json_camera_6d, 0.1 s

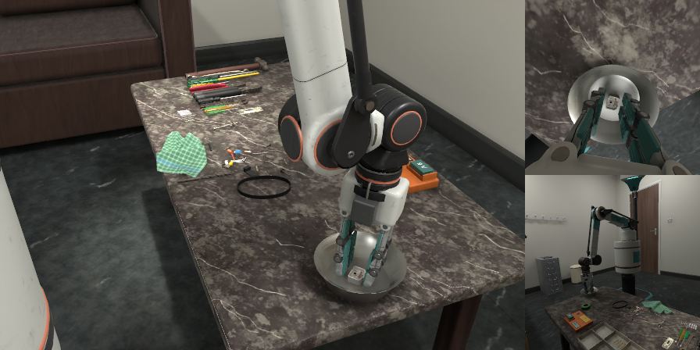R 153 140 796, -6 86 51, 87 29 -39, 32. Camera 1000, -1 -84 -54
{"arm": {"position": [0.153, 0.140, 0.796], "rotation": [0.488, -0.423, 0.764, 0.871, 0.295, -0.393], "gripper": 0.032}}

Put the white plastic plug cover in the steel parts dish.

{"arm": {"position": [0.153, 0.133, 0.791], "rotation": [0.488, -0.423, 0.764, 0.871, 0.295, -0.393], "gripper": 0.032}}
